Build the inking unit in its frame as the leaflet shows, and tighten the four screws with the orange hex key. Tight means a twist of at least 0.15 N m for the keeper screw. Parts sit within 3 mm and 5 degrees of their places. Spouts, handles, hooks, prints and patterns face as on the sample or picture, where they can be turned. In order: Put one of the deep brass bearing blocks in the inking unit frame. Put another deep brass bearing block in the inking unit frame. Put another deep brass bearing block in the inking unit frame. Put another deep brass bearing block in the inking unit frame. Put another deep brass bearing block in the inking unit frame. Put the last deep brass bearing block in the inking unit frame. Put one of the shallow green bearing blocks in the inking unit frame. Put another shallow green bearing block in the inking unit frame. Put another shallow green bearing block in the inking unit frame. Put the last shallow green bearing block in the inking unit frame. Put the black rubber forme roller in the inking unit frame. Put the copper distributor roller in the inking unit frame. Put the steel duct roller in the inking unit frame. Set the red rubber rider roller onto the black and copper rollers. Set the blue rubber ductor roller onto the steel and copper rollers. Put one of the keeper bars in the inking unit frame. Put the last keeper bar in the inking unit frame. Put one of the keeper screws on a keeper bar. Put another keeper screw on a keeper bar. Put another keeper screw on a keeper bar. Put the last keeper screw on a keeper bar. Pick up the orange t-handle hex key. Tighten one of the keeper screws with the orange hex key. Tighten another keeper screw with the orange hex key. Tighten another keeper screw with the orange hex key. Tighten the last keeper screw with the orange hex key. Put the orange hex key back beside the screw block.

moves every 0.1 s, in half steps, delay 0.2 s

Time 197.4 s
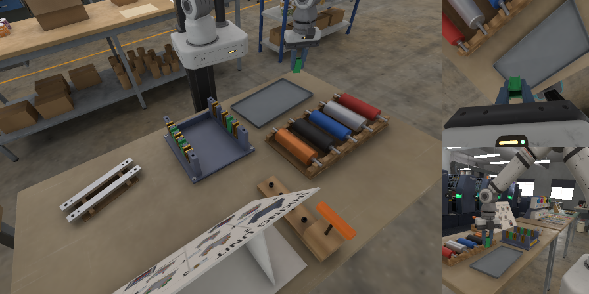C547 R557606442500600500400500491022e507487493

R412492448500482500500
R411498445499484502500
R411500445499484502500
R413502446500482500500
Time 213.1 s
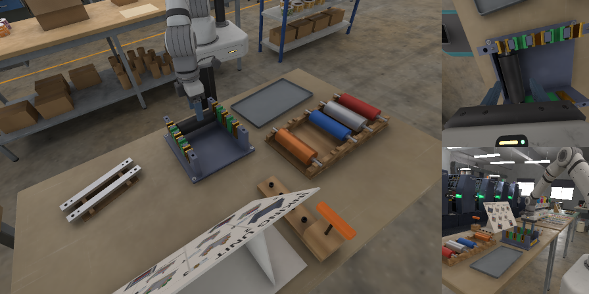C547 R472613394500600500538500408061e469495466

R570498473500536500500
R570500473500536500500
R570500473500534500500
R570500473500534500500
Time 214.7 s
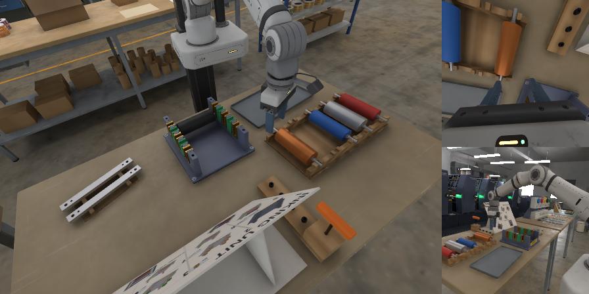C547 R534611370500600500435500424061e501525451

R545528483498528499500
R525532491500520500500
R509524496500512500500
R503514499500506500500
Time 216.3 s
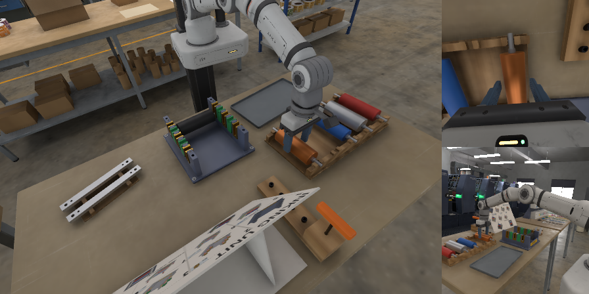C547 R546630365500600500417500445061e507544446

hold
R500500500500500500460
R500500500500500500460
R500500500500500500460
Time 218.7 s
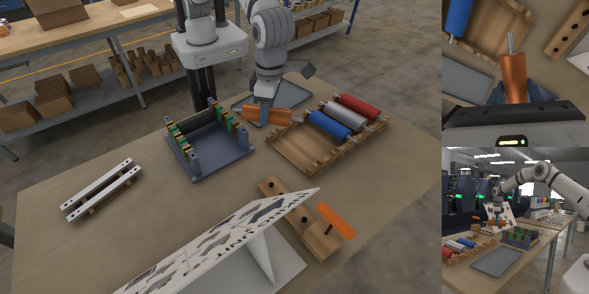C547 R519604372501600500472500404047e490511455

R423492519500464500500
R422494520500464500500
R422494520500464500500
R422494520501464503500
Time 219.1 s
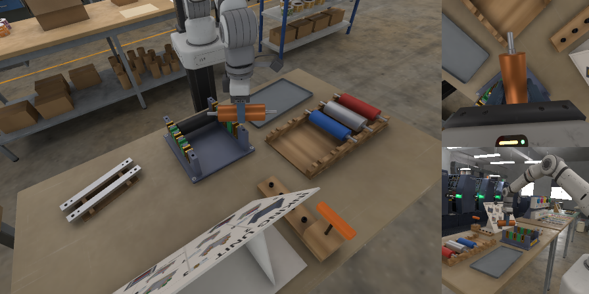C547 R502603375501600500500500400047e481504459

R423492519499464502500
R427502519500464500500
R433516517500464500500
R451530513500466500500
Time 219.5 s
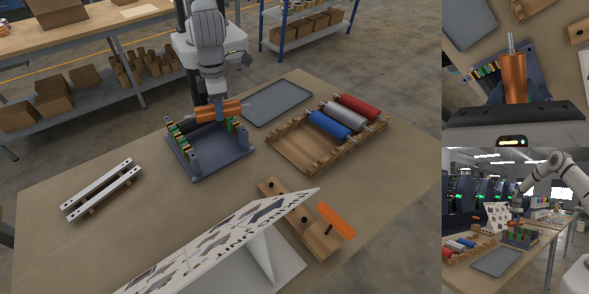C547 R485604379500600500527500404047e473500461

R474538507500472500500
R491534504500480500500
R497520501500488500500
R499506502500494500500
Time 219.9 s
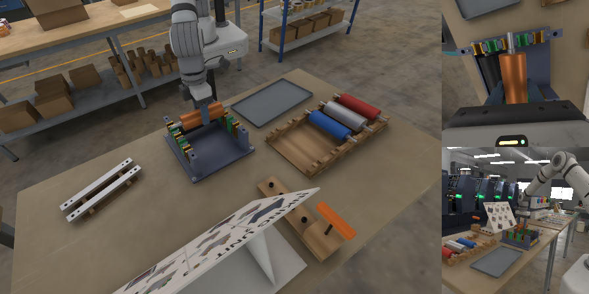C547 R476612382500600500549500413047e470502459

R499500502
hold
hold
hold
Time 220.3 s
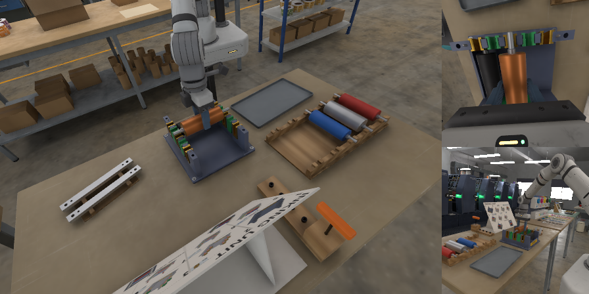C547 R476615382500600500553500415047e470503459

hold
hold
hold
R501492503
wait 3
R499496502
R499500502
R499504502
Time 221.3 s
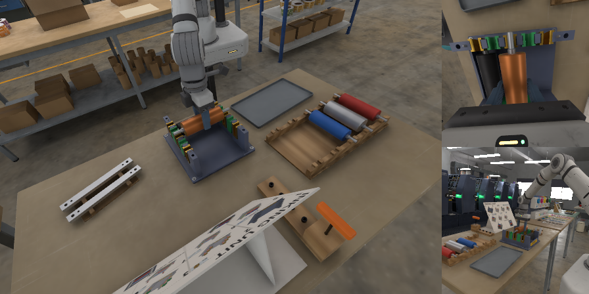C547 R476615382500600500553500415047e470503459

R499504502
R499504502
R501504503
R501506503
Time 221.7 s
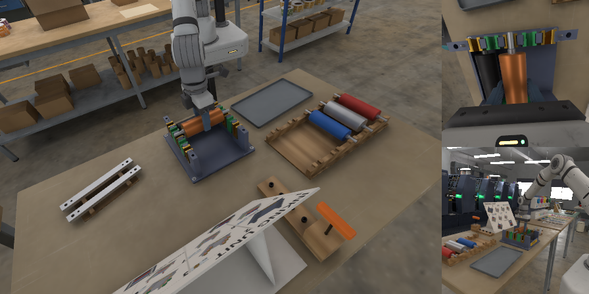C547 R476617382500600500553500415047e470504458

R500506500
R500504500
R500504500
R499504502
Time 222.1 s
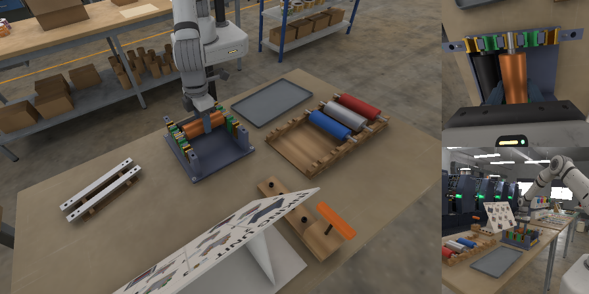C547 R476619382500600500553500415047e470505457

R499504502
R499504502
R500504500
R500506500
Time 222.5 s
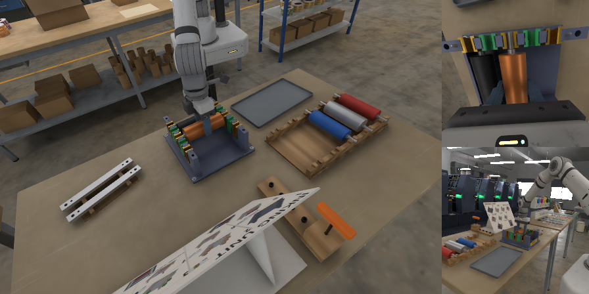C547 R476622382500600500553500415047e470506456

R499506502
R501504503
R501504503
R500504500
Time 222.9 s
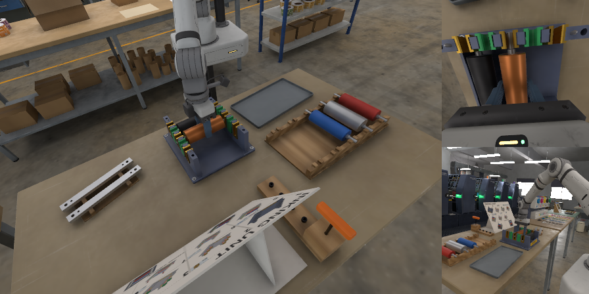C547 R476624382500600500553500415047e471507455

R500504500
R500504500
R499504502
R499502502
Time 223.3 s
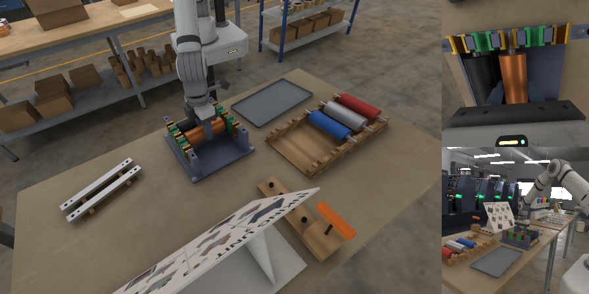C547 R476627382500600500553500415047e471508454

hold
hold
R500500500500500500510
R500500500500500500509
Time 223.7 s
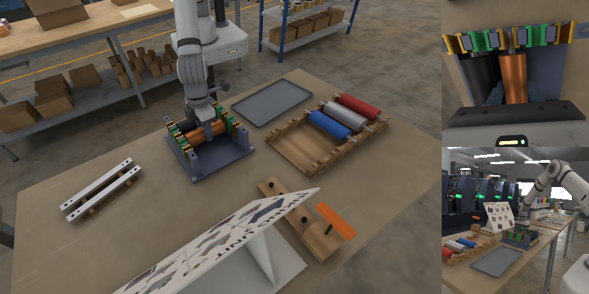C547 R476628382500600500553500415047e471509454

hold
hold
R501498503
R501480503
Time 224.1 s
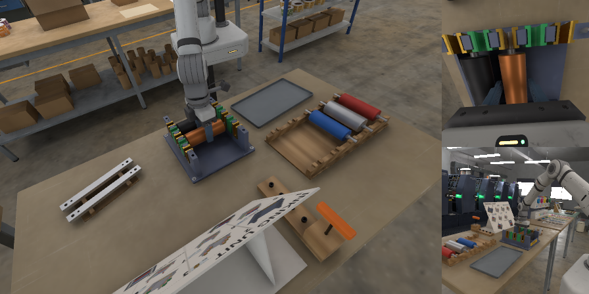C547 R476628382500600500553500415056e471509454

R499456502500502500505
R504430502500510500500
R512418502500520500500
R542430506500528500500
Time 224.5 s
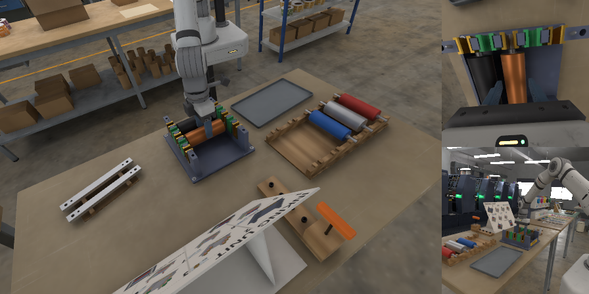C547 R476619382500600500550500413061e471504457

R573452511500532500500
R595476513500534500500
R604492513500536500500
R605500514500536500500
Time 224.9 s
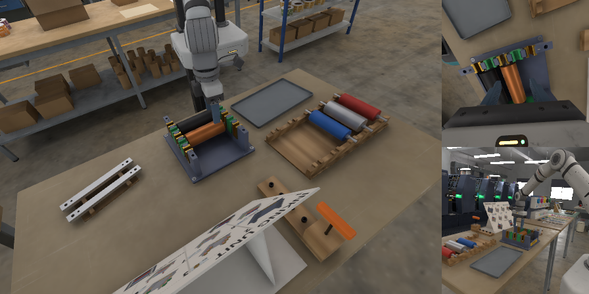C547 R490608384500600499529499404061e477499462

R607500515501536498500
R607500515501536498500
R605500514500534500500
R605500514500534500500
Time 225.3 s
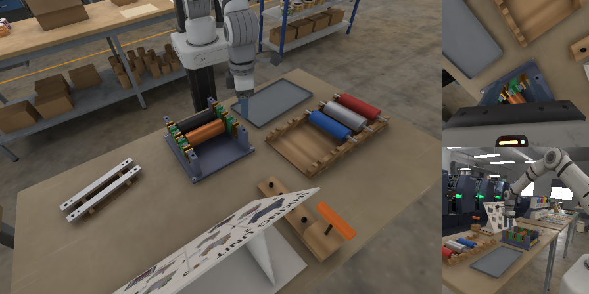C547 R514608387500600500501500400061e488501463

R605500514500536500500
R605500514500536500500
R605500514500534500500
R605498514500534500500
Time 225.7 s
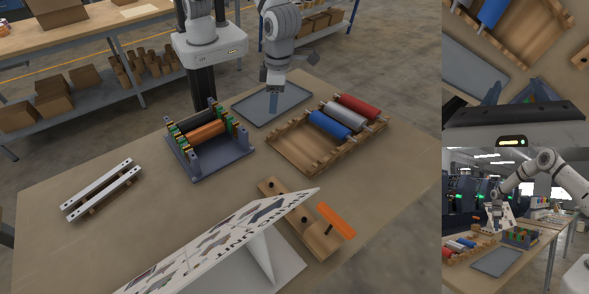C547 R537608390499600500475500403061e500506464

R605498514499536497500
R604500516499536497500
R604500516500536500500
R607500515500534500500
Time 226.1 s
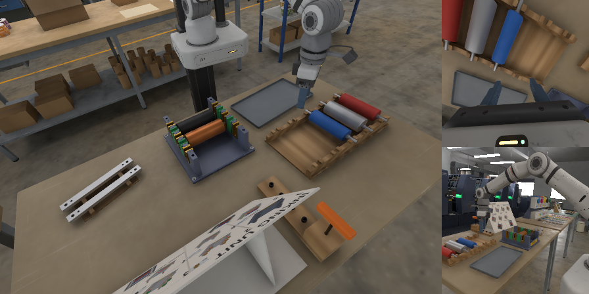C547 R560608393500600500450500413061e512513465

R606502512498534499500
R602508512498536499500
R593520512500534500500
R562538510501528498500
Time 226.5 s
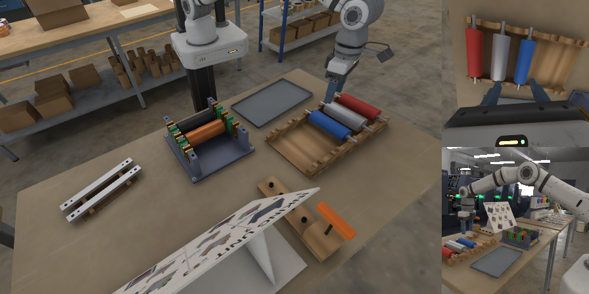C547 R583608396500600500429499430061e524526465

R529550504501522498500
R509538500498514499500
R503524499498508499500
R500510500
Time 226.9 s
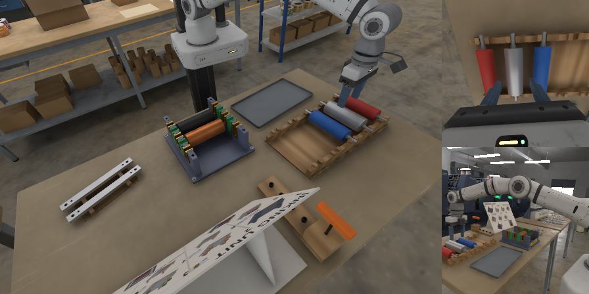C547 R592617397500600500418500443061e530538464

R497506501500502500500
hold
hold
R500498500
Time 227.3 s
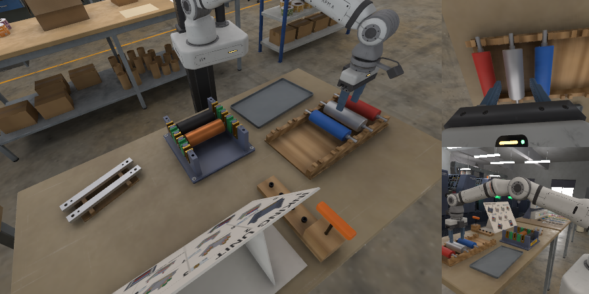C547 R592619398500600500417500445061e530538464

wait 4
R498500499
hold
R500500500
hold
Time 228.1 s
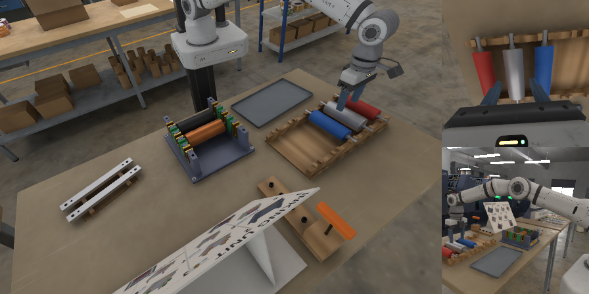C547 R592619397500600500417500445061e530538464

hold
R504516497
R505534496
R504546497
R501542498
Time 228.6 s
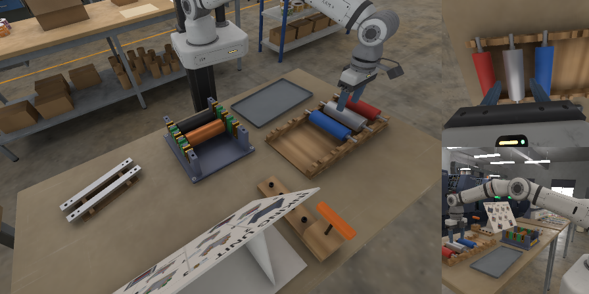C547 R593622397500600500417500444061e531542463

R500536500
R500526500
R500516500
hold
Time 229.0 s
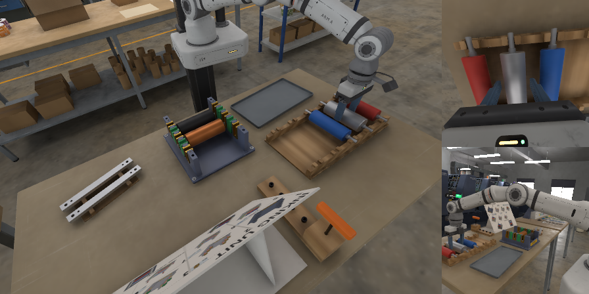C547 R593630397500600500417500445061e532546462

hold
R499498502500500500460
R499498502500500500460
R500498500500500500460
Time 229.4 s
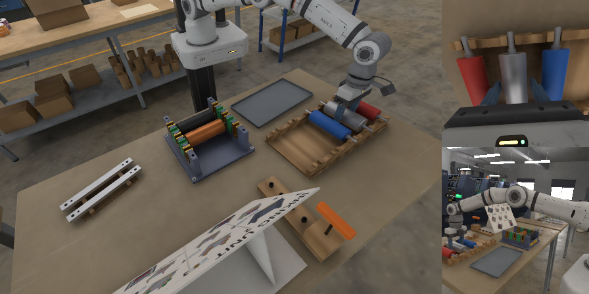C547 R593632397500600500417500445061e532546462

hold
hold
hold
R500500500500500500460
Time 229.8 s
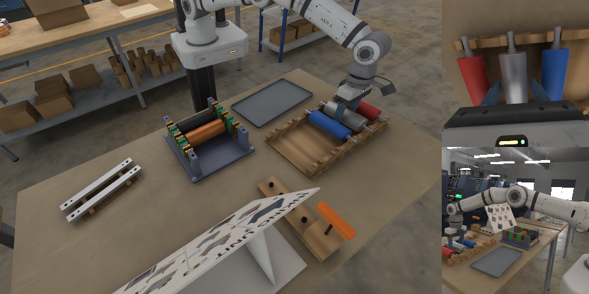C547 R593631397500600500417500445061e532546462

R500500500500500500460
R500500500500500500490
R500500500500500500490
R500496500500500500490
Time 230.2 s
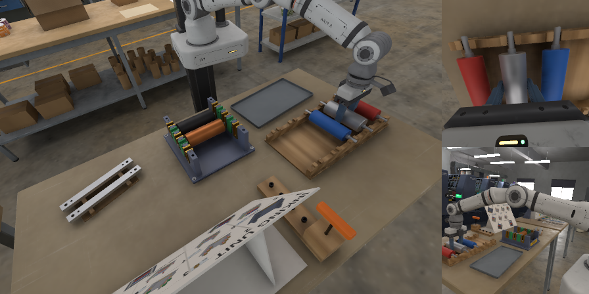C547 R593631397500600500417500445047e532547462

R500484500
R500466500
R500446500500498500500
R499434502501494498500
R496412500501484498500
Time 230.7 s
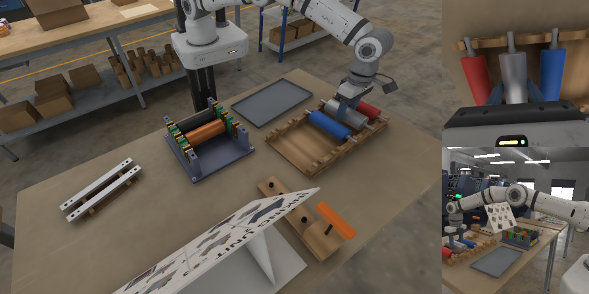C547 R593626396499600500417500444047e531544463

R490394497498474499500
R481388497498468499500
R469396495500468500500
R444418487500470500500
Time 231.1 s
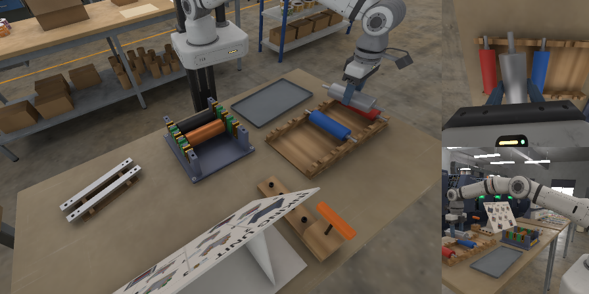C547 R591607396500600500428500430047e529534464

R420442481500470500500
R404468477500470500500
R400486475500468500500
R398494474502468501500
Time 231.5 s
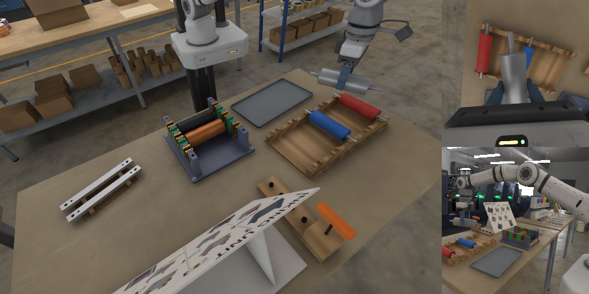C547 R575595392500600500447500415047e519519465

R398492474500470500500
R398492474500470500500
R397492476500470500500
R398494474500470500500
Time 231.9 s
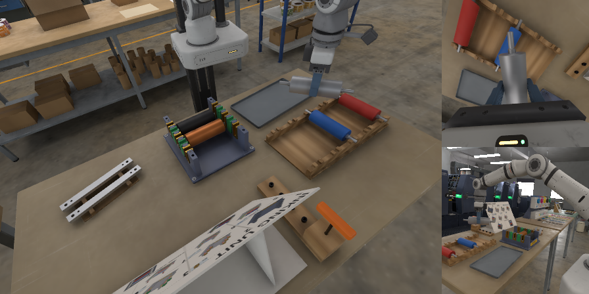C547 R553595386500600500468500405047e507511463

R398492474500468500500
R398492474499468502500
R398492474499470502500
R398492474500470500500
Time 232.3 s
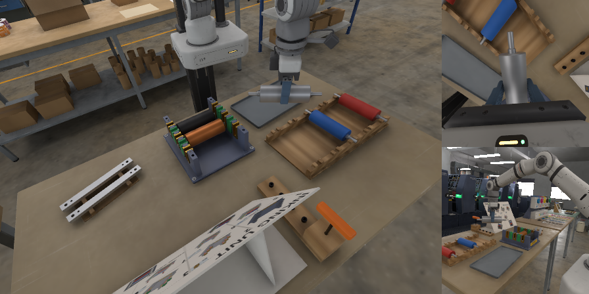C547 R531595380500600500492500400047e496506462

R398494474500470500500
R398494474500468500500
R400494475500468500500
R400498475500470500500
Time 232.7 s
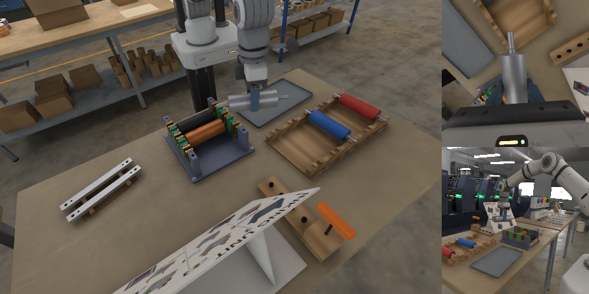C547 R508595374500600500516500401047e485505459

R405512475500470500500
R424540481500470500500
R447566489500470500500
R471570494500474500500
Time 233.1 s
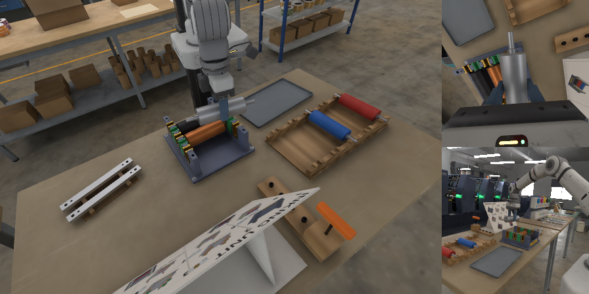C547 R488600369500600500538500408047e476508455

R488556498500482500500
R497532501499488502500
R501514503
R503504504500496500500
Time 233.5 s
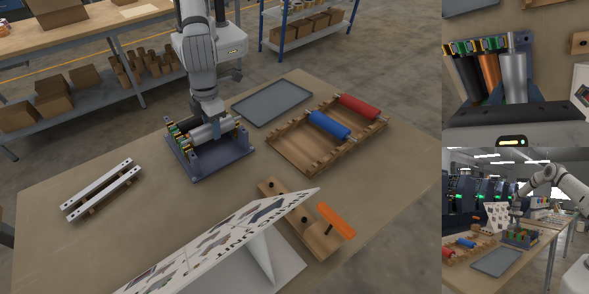C547 R484613367500600500552500414047e475513451

hold
hold
R499492502
hold
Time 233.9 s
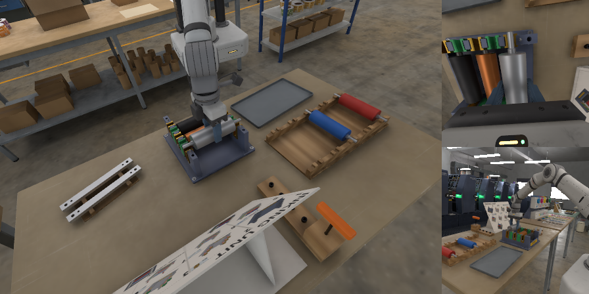C547 R484615368500600500553500415047e475514451

hold
hold
hold
R501492503
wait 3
R499496502
R498500504
R498504504
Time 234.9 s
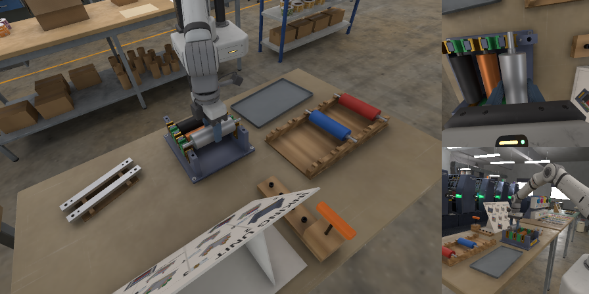C547 R484615368500600500553500415047e475514451

R499504502
R502504501
R502502501
R499502502
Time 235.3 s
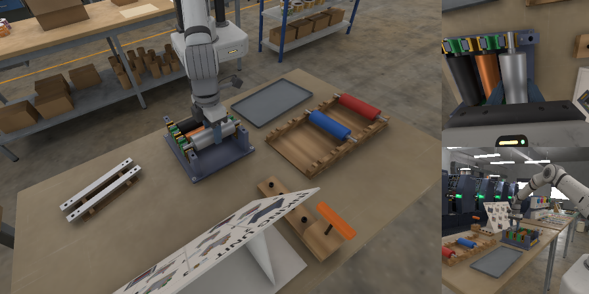C547 R484617368500600500553500415047e475515450

R499504502
R499506502
R499504502
R499504502
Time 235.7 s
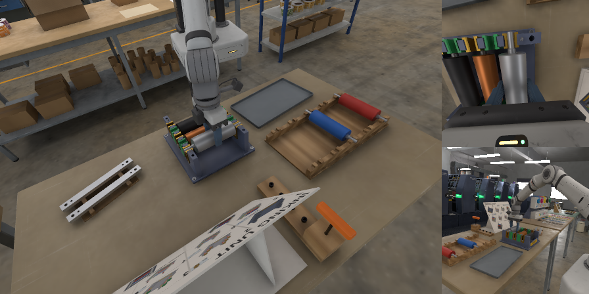C547 R484620368500600500553500415047e475516449

R499504502
R502504501
R502504501
R499504502
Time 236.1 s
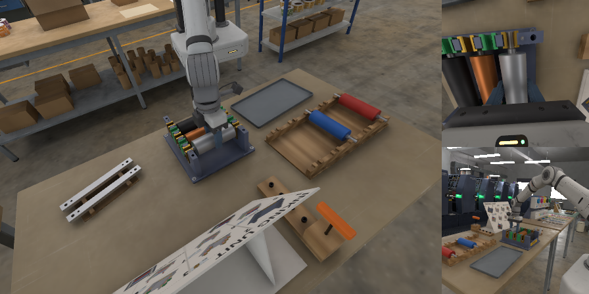C547 R484622368500600500553500415047e475517449

R499504502
R499504502
R499504502
R499504502
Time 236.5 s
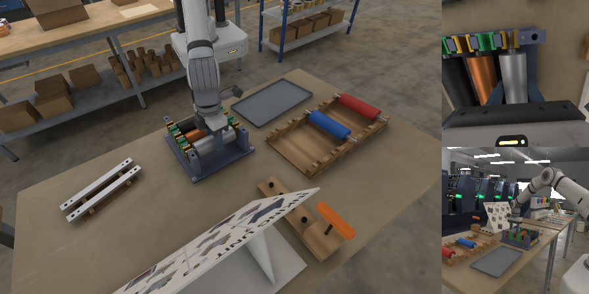C547 R484625368500600500553500415047e475518448

R499504502
R499504502
R502504501
R502500501
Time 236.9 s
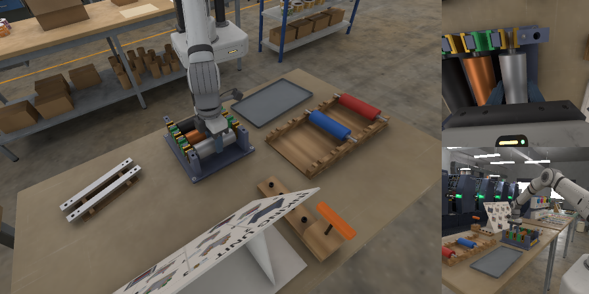C547 R484627368500600500553500415047e475519447

hold
R499496502
hold
hold
R500494500
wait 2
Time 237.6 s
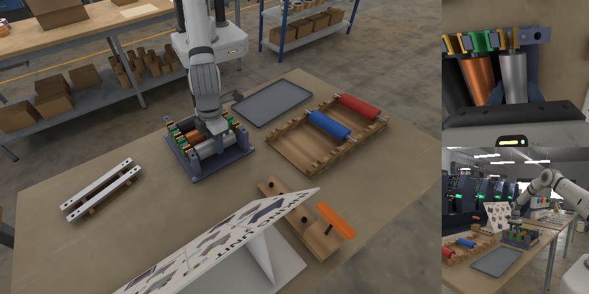C547 R484628368500600500553500415047e475520447

hold
R501498503500500500510
R501498503500500500509
hold
hold
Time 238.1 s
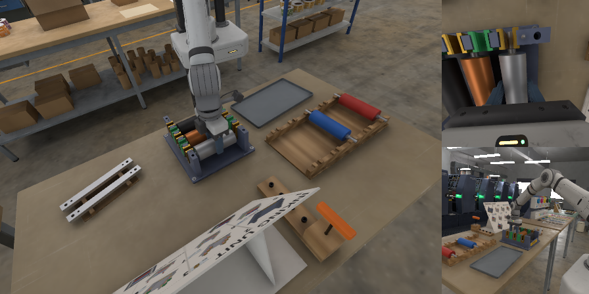C547 R485628368500600500553500415051e475520447

hold
R498488499
R497468501
R501442503499506497500
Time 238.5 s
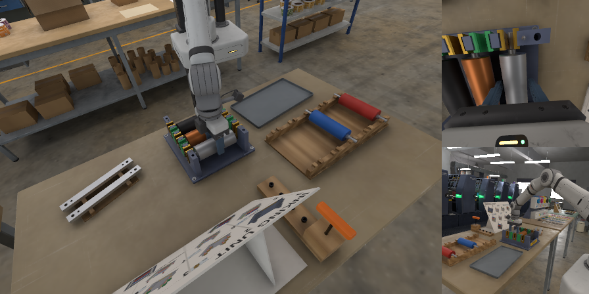C547 R485627368500600500553500415056e475519447

R509422505502516496500
R535426511504524497500
R566450521504530497500
R589476528504532497500
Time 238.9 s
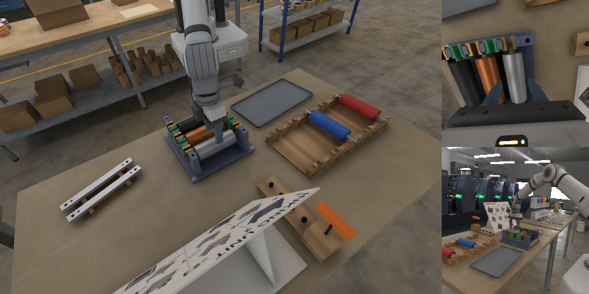C547 R488612369502600501544500410056e476512452

R597490530505534496500
R601498532505534496500
R601500532505532496500
R602500533505532496500
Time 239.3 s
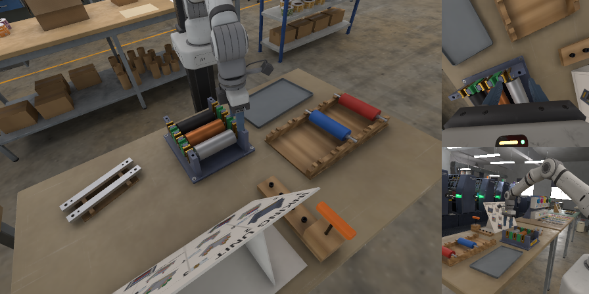C547 R508609375505600503520502402056e485510455

R601500532506532497500
R601500532506532497500
R601500532506532497500
R601498532505532498500
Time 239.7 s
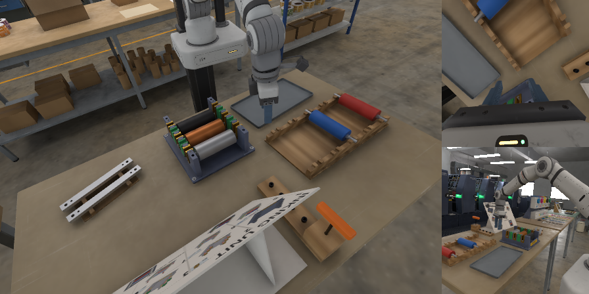C547 R531609382508599506496506400056e495511458

R601498532506532497500
R601498532506532497500
R601498532506532497500
R601500532508532497500
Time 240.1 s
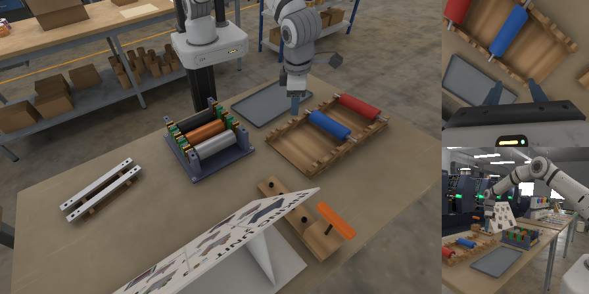C547 R553609389512599508472511405056e505514460

R601500532507532499500
R601500532507532499500
R601498532508532497500
R600500529508534497500
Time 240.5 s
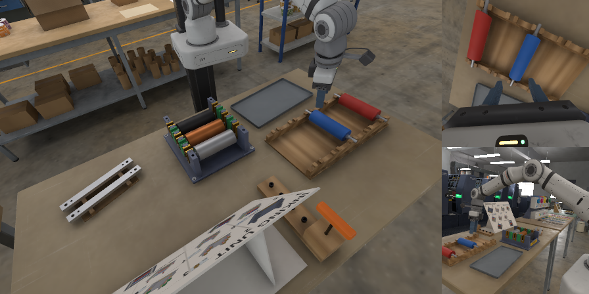C547 R575609396515598510450516415056e516520462

R600500529508532497500
R599508531510532498500
R593518530509532500500
R566536521507526499500
